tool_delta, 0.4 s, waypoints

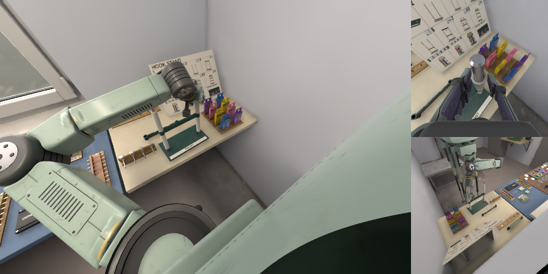R -38 369 508, 14 74 66, 98 1 -22, 33. Base. Camera 591, 0 77 63, 100 0 0

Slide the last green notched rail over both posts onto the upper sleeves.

R501500484499499499499 B501500500
